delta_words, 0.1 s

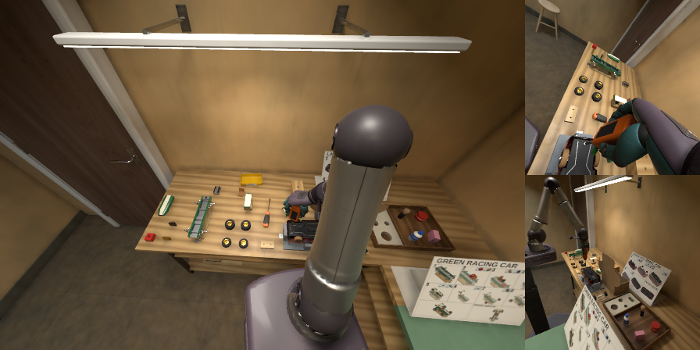R 141 670 395, 2 100 0, -92 2 40, 36, tips 18 21 124, 20 72 125, 3 71 125, -13 70 121, -28 67 109. Base. Camera 926, 0 73 68, 100 0 0

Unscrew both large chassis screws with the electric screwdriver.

R right 1 down 6 near 1 tipaway 0 close 15t501534488i500479494m500491498r501497499l500500500 B500500500
